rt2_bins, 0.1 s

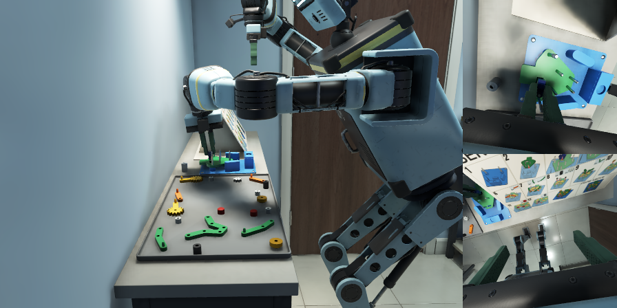R 398 -169 1145, 0 0 -100, 0 -100 0, 110. L 540 66 883, -12 -9 -99, -99 -3 12, 11. Base. Camera 406 1185 1181, 6 -96 -27, -100 -5 -3

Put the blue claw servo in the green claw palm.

0 128 128 128 128 128 128 0 128 128 128 129 129 128 255 128 128 128
